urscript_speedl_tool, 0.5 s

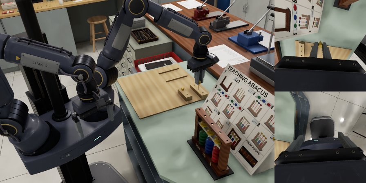R -191 573 644, 0 100 0, -77 0 -63, 110. L 237 653 1000, 0 100 0, -90 0 -43, 14. Base. Camera 1613, -5 57 82, 100 9 0

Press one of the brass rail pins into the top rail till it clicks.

speedl(in_tool([0.000, 0.000, 0.000, 0.00, 0.00, 0.00]), a=5) # right
rq_move(0) # right
speedl(in_tool([0.190, 0.119, -0.064, 0.00, 0.00, 0.16]), a=5) # left
rq_move(255) # left
set_base([0.000, 0.000, 0.000])
